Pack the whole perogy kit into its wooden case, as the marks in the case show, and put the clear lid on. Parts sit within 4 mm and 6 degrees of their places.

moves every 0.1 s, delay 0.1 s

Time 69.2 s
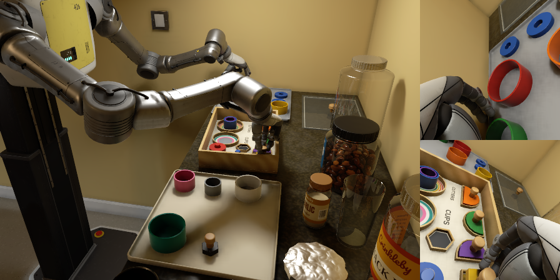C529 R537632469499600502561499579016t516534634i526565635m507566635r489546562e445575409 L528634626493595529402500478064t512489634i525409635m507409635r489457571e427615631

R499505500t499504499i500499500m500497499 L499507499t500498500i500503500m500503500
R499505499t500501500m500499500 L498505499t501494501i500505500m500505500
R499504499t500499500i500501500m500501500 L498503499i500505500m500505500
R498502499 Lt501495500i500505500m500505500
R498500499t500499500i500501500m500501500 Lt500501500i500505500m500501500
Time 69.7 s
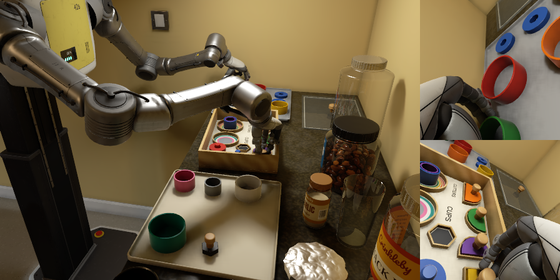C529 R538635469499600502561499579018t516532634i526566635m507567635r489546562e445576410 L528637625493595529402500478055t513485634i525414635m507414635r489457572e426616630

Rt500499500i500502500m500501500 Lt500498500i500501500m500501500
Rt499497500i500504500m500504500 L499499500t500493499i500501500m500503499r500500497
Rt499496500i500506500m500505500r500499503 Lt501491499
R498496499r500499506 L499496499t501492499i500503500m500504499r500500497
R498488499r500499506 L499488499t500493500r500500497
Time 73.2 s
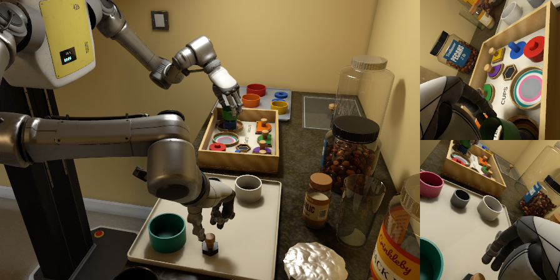C529 R497629381500600500563500577034t514525634i525576635m507576635r489544572e398564370 L516625529524595518440500580052t513484634i526416635m507415635r489455562e448617605

R499498504 L499500504
hold
R499498502
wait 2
R499501501 L499501501
R499504501 L499504501500500501500
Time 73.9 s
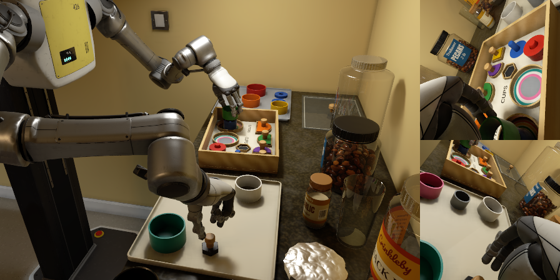C529 R497628382500600500563500577034t514525634i525576635m507576635r489544572e398564370 L516625529524595518440500580052t513484634i526416635m507415635r489455562e448617606

R499506501e504502502 L499507502
R500508502e504501502 L499509502
R500508502e504505503 L499510501
R499507502t500502500i500498500m500498500 L499511501
R499506501t501506500i500495500m500494500 L499511501
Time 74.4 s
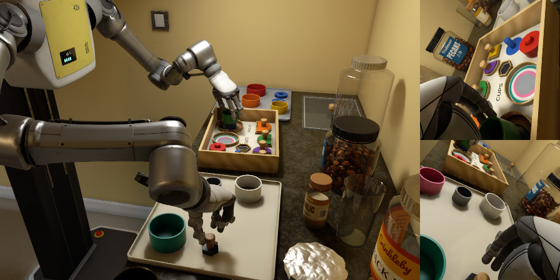C529 R498633382500600500563500577034t514525634i525576635m507576635r489544572e399566371 L516630529523596518440499580052t513484634i526416635m507415635r489455562e445619606

R499506501t501509500i500491500m500491500 L499511502t501494500m500503500
R499504501t501505500i500495500m500495500 L499510502t500498500i500501500m500501500
R499502501t501504500i500495500m500495500 L499507501t500501500i500499500m500499500
Rt500500499i500499500m500499500 L499503501
Rt500504499i500497499m500497499r500500498 Lt500501500i500499500m500499500
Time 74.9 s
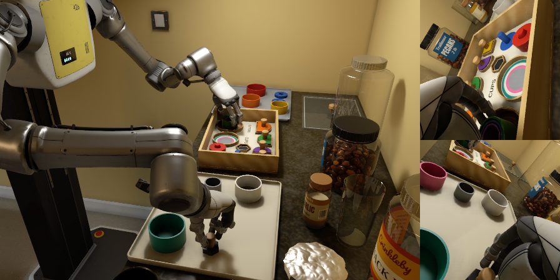C529 R498636382500600500563500577019t516533634i525568636m507568636r489544572e399567372 L516636529523596518440499580054t513485634i526416636m507414635r489455562e443620607

Rt500504499r500500497 Lt500501500i500499500m500499500
Rm500498499r500500497 Lt500503500i500497500m500497500
Rr500500497 Lt499504500i500494500m500496500r500501503
R499497502t500504499r500500497 L499498501r500501505
R499490502t500504499m500498499r500501497 L499491501r500501506
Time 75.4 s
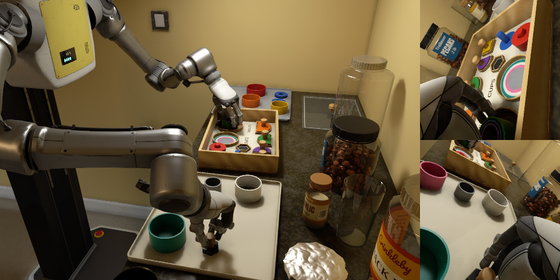C529 R498636382500600500563500577017t516533634i526567635m507567635r489544568e399567372 L516636529523596518440499580060t512488634i526412636m507411635r489455563e443620607

R499481501 L500483502r500501505
R499471502t500504499 L503475504t499503500i500496500m499496500r500501504
R500467507r500500499 L508471507499499500500t499507500i500493500m499492500
R504469522500499500500t500505499i499498500 L520476517497497502500t499507500i500493500m500492500
R508476538500498500500t500505499 L532485526496495503500
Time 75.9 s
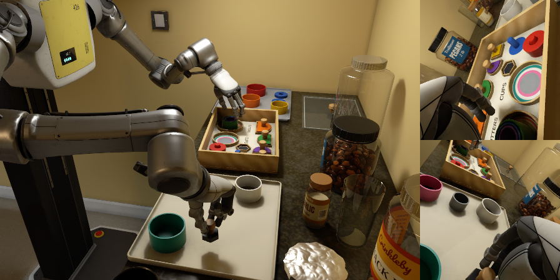C529 R498623384500600500563500577017t516534634i526567635m507567635r489545565e399561370 L519625531523596517439500580074t511494634i526404636m507404635r490457571e450615608

R511485549500497500500t500505499m500497499r500501499e515497505 L540492531495494503500
R512492552500497500500t500505499i500497499 L541497532494493504500
R511496552501497500500t500505499 L541498532494492504500
R510498551501497500500t500505499r500500499 L539498531494492504500
R510499552500496499500t500506498 L539498531495492505500
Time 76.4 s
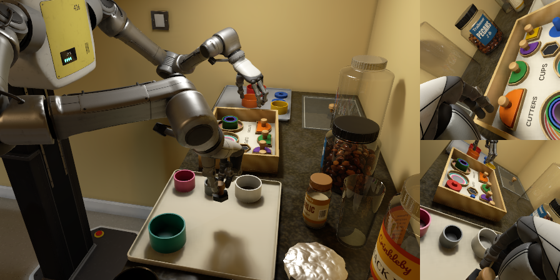C529 R504618408499600500560500580016t516534634i526566635m507567635r489546564e405561372 L538622545514599510431502572080t511497634i526401636m507401635r490457571e455609611

R510499552500496500500 L540500531495492505500
R511498552501496500500t500506498e528507518 L540502531495492504500
R511499552501496500500t500506499e528506519 L538506530496493503500
R511499551500496499500t500506499r500500499 L532511525497494503500
R511499551500496499500t500506499 L525515520498496502500
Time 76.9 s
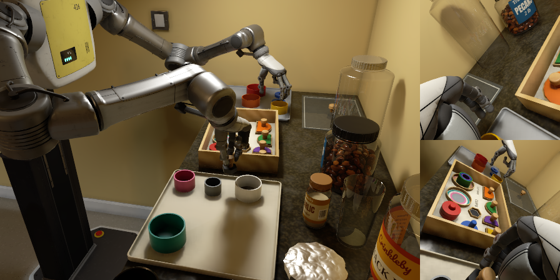C529 R511618436499600500553500584016t516534634i526566635m507567635r489545563e419565380 L561623561503600502421501562080t511497634i526401636m507401635r490457571e464600610

R510499551501496500500 L514513511499497500500
R510499551501496500500 L504510504
R510498550500496499500
R510499551500497499500
R510500550501497499500 L498499499500500500500
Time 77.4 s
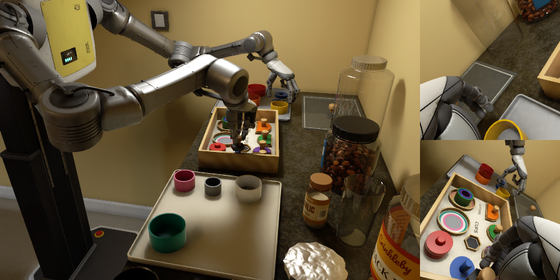C529 R519618464499600500547500588016t516534634i526566635m507567635r489545562e435569394 L568629567500600500418500558080t511497634i526401636m507401635r490457571e467598608

R510503549501497500500
R510509544500498500500e522504534
R507516535500499499500
R503520519
R499522505
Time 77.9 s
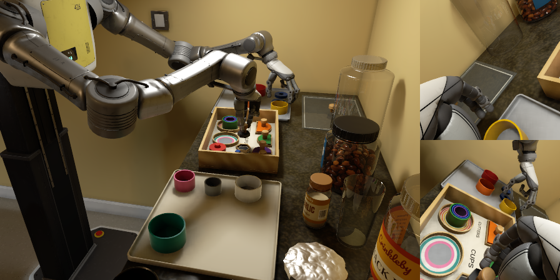C529 R525622489499600501543500590016t516534634i526566635m507567635r489545562e447572411 L568630567500600500418500558080t511497634i526401636m507401635r490457571e467598608

R498518498
R498511498
R498505499
L499499500
hold
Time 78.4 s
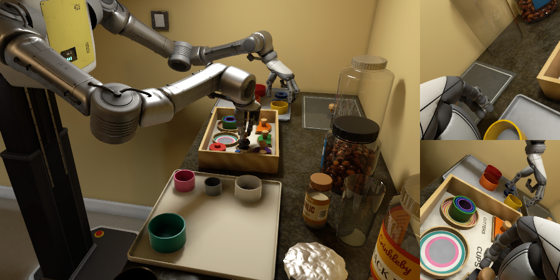C529 R525630490499600501543499590016t516534634i526566635m507567635r489545562e446577413 L568629566500600500418500558080t511497634i526401636m507401635r490457571e467598608

hold
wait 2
R498499498
R498500497 L498498497
hold
R498499498
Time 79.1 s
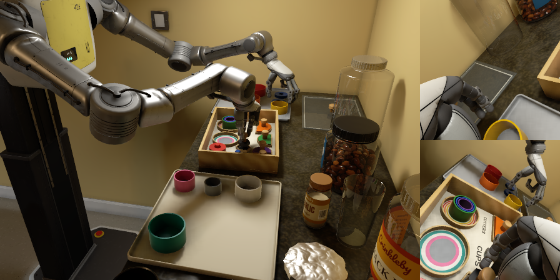C529 R525631490500600501543499590016t516534634i526566635m507567635r489545562e446577413 L568629566500600500418500558080t511497634i526401636m507401635r490457571e467598608

hold
hold
R499500499500497500500t500506498 L498502499
R498501499499495500500t500506498 L497505498
R498501499t500506498 L498509498
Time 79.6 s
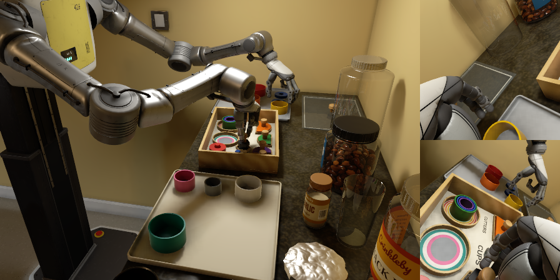C529 R525631489499600501541499591016t516534634i526566635m507567635r489545562e446577413 L568630566500600500418500558080t511497634i526401636m507401635r490457571e467599608

R498502500t500506499 L498510499
R498505500t500506499 L498510500
R498506499t500504499 L499508500t500498500i500501500m500502500
R499505499t500502500i500499500m500499500 L499506500t501495500i500505500m500505500
R499504499500500499500t500500499i500501500m500501500 L498503499t501492500i500508500m500508500
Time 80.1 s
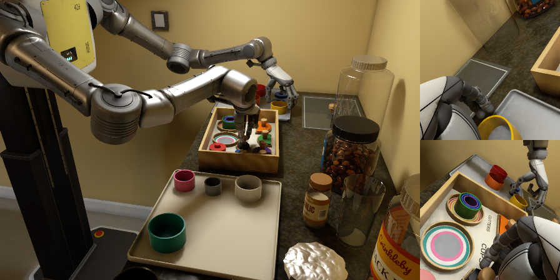C529 R525633489499600500539500592016t516534634i526566635m507567635r489545562e446578414 L568635566500600500418500558079t511497634i526401636m507401635r490457571e465601607

Rt500499500 L498501499t502490500i500510500m500510500
R498500499i500501500m500501500 Lt500498500i500501500m500501500
Rt500499500i500501500m500501500 Lt500494500i499502500m500503500r500499498
Rt500497500i500503500m500503500 Lt500494500m500503499r500500497
R499499500i500504500m500504500 Lt500493500i500503500m500505500r500500497
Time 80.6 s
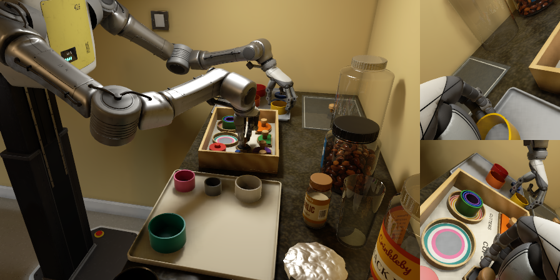C529 R525635489500600500539500592019t516532634i526568635m507568635r489545562e446579414 L568637566500600500418500558064t512489634i526409636m507408635r490457570e465601607

R499498500i500504500m500504500r500499503 L499497499t500493500i500503500r500500497
R499490500t500498500r500499506 L499490499t500493500i500503500m500505500r500500497
R498480498r500499506 L498481499t500493500m500506499r500500497
R494473490t499496500i500504500m500504500r500499505 L496473498t500493500r500500497
R489471481t499493500i500507500m500507500r500499504 L492468495t500493499r500499498
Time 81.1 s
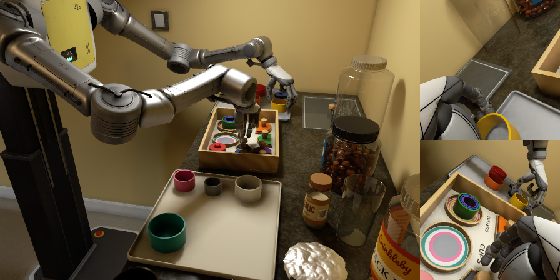C529 R525631489500600500539500592028t515529634i526573635m507573635r489544567e446577413 L568633565500600500418500558062t512488634i526410636m507409636r490457565e466600607

R483479467t498490500i500510500m500510500 L480469486t500492499m500505499r500499498
R477490456t498489500i500511500m500511500 L469475476t500492499r500499499
R475496451t498489500i500511500m500511500e474493464 L461484471500499501500t500493500r499499499
R475498450500499501500t498489500i500511500m500511500 L459491469t500493500
R475499450t498489500i500511500m500510500 L458497469500499501500t500493500r500499499
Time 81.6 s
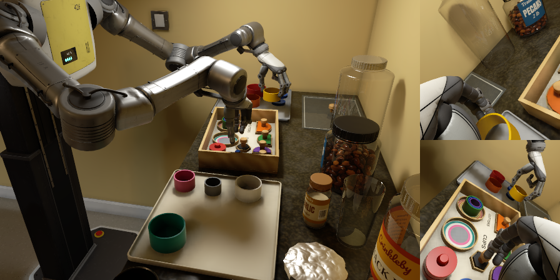C529 R516622471501600500539500592055t513515634i526587635m507587635r489543571e436572396 L556619557501600500418501557062t512488634i526411636m507409635r489455562e463602610

R475500452t498489500i500511500m500510500 L458499470t500492500
R476500452t498489500i500511500m500511500 L457500469t500492500e486519487
R476500451t499491500i500508500m500509500 L457501469500500501500t500492500
R475500451 L458502469500499501500t500493499
R475500452500499501500 L459504469t500493499
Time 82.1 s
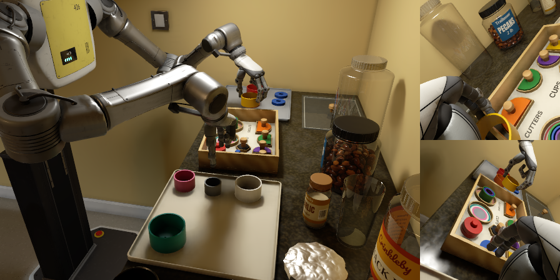C529 R502622444501600500538500592090t510498634i526604636m507604636r489543571e417568380 L533619541501600500417501556062t512488634i526411636m507409635r489454562e454612606

R476500452 L464509474t500493499
R476500452 L471514480t500492500
R476499453e472487486 L483513489t500492500
R476499453e474486488 L494509497t500493500
R476499453e476487490 L499505501t500493500
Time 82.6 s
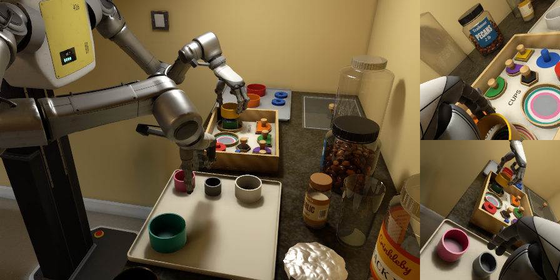C529 R488622418500600500537500593093t510496634i526606636m507606636r489543571e398561370 L516624529500600500417500555062t512488634i526411636m507409635r489454562e447620600

R477501453e477489492 L500502502t500493500
R478503456 Lt500492500
R479505460500499500500 Lt500492500
R485507474 Lt500492499
R492507487 Lt500493499
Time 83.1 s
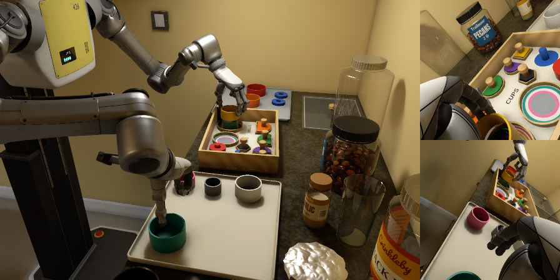C529 R476624393501600501537499593093t510496634i526606636m507606636r489543571e384555365 L516626529500600500417500555062t512488634i526411636m507409635r489454562e446620600

R497504496 Lt500493499
Lt499493500
R499499502 Lt499493500
Lt499492500
Lt500492500
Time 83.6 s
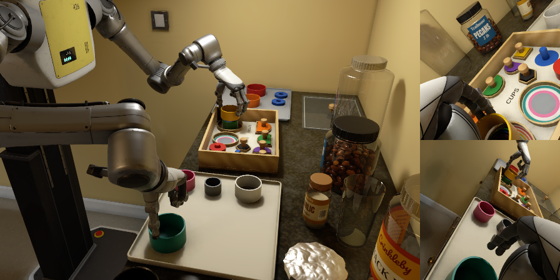C529 R474626389500600500536499593093t510496634i526606636m507606636r489543571e383556365 L516626529500600500417500555062t512488634i526411636m507409635r489454562e446620600

Lt499492500
R500499502 Lt499493500
R500499504 L500500503t499493499
Lt499492499
Lt499492499
Lt499493500
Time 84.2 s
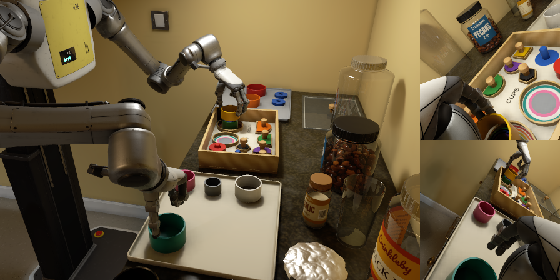C529 R474626390500600500536500593093t510496634i526606636m507606636r489543571e383556365 L516626529500600500417500555062t512488634i526411636m507409635r489454562e446620601

Lt499493500
Ri499501500 Lt499493500
Rt500499500i498502500m499488498 Lt499492500
Rt500497500i495504500m498465488 Lt499492500
Rt499495499i492505499m499447464 Lt499492499
Rt499495499i493503499m501457450 Lt499492499
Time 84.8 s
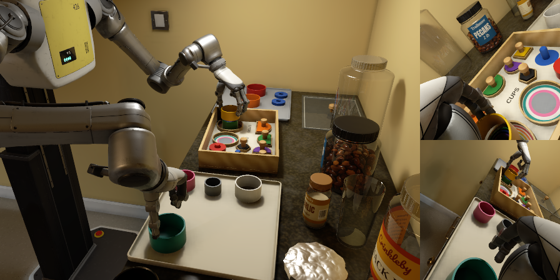C529 R474626390500600500536500593085t509493634i522610635m505579628r489543571e383556365 L516626529500600500417500555062t512488634i526411636m507409635r489454562e446620601

Lt499493499
Rm501495482 Lt499493500
Rm500499494 Lt499493500
Lt499492500
Rt501505501i500497501 L499500502t499492500
